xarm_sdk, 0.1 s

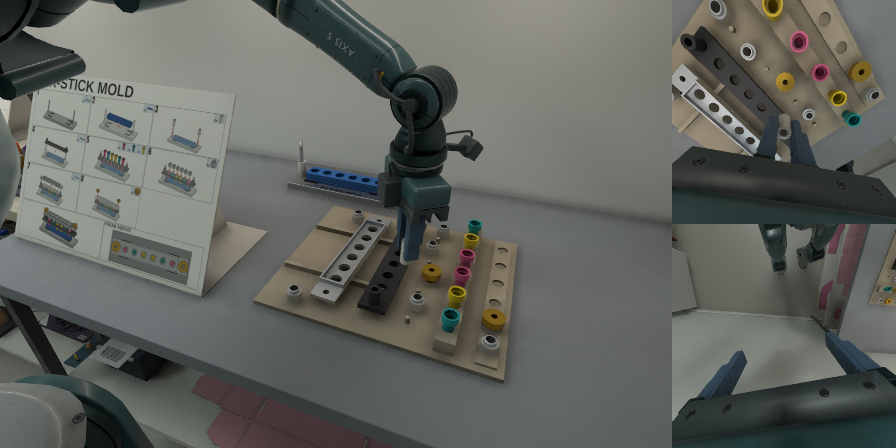R 317 -153 492, 0 0 -100, 0 100 0, 110. L 307 433 86, 0 0 -100, 30 -95 0, 17. Base. Camera 246 -42 425, -7 84 -54, 100 8 0
right.set_servo_cartesian([316.7, -153.4, 492.3, 179.9, 0.0, -180.0])
right.set_gripper_position(850)
left.set_servo_cartesian([307.4, 433.2, 86.1, -180.0, -0.1, 17.3])
left.set_gripper_position(129)
base.move(0.0, 0.0, 0.0)

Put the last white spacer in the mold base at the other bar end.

right.set_servo_cartesian([316.8, -153.4, 492.3, 179.9, 0.0, -180.0])
left.set_servo_cartesian([306.8, 486.9, 99.3, -180.0, -0.2, 10.4])
left.set_gripper_position(58)
